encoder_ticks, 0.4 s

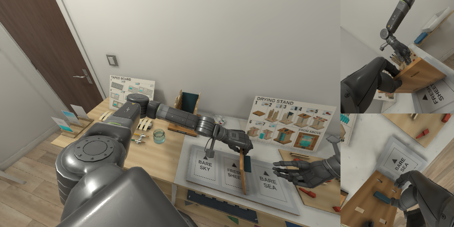R joints 75 30 -80 61 -76 83 -86, 528 -112 171, -36 82 -45, 18 -41 -89, 35, tips 15 22 124, 24 72 125, 6 72 125, -10 40 66, -22 39 60. L joints 66 48 -84 114 39 -22 21, 467 29 208, 39 -34 -86, -36 80 -48, 3, tips 14 -36 124, 23 -53 126, 5 -55 126, -10 -43 56, -22 -42 51. Torso joints 395. Base. Head 46 42. Camera 51 61 674, 52 53 -67, 72 -70 0
2897,2390,1138,2742,1181,2992,1067,35,15,22,124,24,72,125,6,72,125,-10,40,66,-22,39,60,2795,2590,1087,3344,2496,1802,2291,3,14,-36,124,23,-53,126,5,-55,126,-10,-43,56,-22,-42,51,395,0,0,2048,2568,2523

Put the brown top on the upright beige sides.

2847,2371,1129,2837,1156,2900,1181,30,15,23,124,24,70,125,6,70,126,-10,40,65,-21,39,59,2791,2585,1086,3340,2493,1800,2293,0,21,-60,114,20,-40,121,5,-43,120,-10,-43,56,-21,-42,51,394,0,0,2048,2567,2523
